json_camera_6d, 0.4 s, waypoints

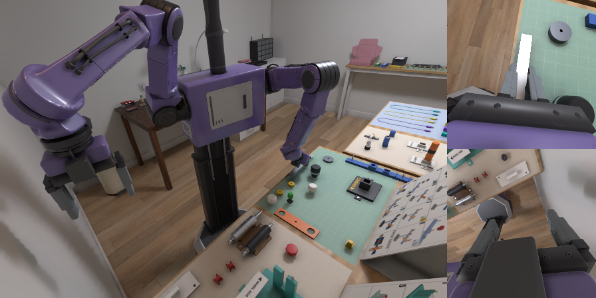R -243 100 422, 10 84 53, -86 34 -38, 94. L 410 67 1066, 57 29 77, 69 33 -64, 19. Base. Camera 682, -10 -84 -53
{"right": {"position": [-0.243, 0.100, 0.422], "rotation": [0.497, 0.422, -0.758, -0.863, 0.336, -0.378], "gripper": 0.094}, "left": {"position": [0.410, 0.067, 1.066], "rotation": [0.441, -0.897, 0.014, 0.693, 0.331, -0.640], "gripper": 0.019}, "base": [0.000, 0.000, 0.000]}

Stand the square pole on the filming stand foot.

{"right": {"position": [-0.243, 0.100, 0.421], "rotation": [0.497, 0.422, -0.758, -0.863, 0.336, -0.378], "gripper": 0.094}, "left": {"position": [0.406, 0.033, 1.044], "rotation": [0.441, -0.897, 0.013, 0.692, 0.331, -0.641], "gripper": 0.000}, "base": [0.000, 0.000, 0.000]}
